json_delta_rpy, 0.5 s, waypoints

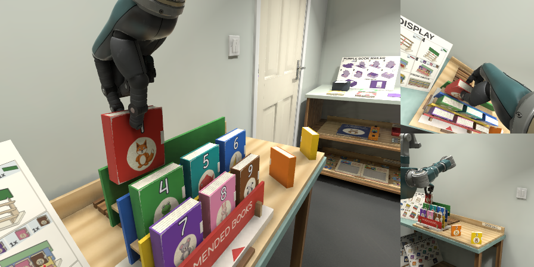R 470 178 299, 3 0 -100, 100 -7 3, 8, tips 15 31 124, 15 63 125, 7 45 63, -10 43 56, -22 42 51. Base. Camera 219 344 373, 59 -74 -34, -79 -61 -5

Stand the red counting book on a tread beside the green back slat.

{"arm": {"position": {"x": 0.0, "y": 0.0, "z": -6.0}, "rotation": {"roll": 0.1, "pitch": 0.0, "yaw": 0.0}, "grip": 0.00, "thumb": {"thumb_x": 0.9, "thumb_y": 10.7, "thumb_z": -2.9}, "index": {"index_x": 2.1, "index_y": -9.8, "index_z": -2.8}, "middle": {"middle_x": 0.0, "middle_y": 0.1, "middle_z": 0.1}, "ring": {"ring_x": -0.3, "ring_y": -0.5, "ring_z": 0.1}, "little": {"little_x": 0.7, "little_y": -0.8, "little_z": 0.6}}, "base": {"forward": 0.1, "left": 0.5, "turn_left": 0.0}}
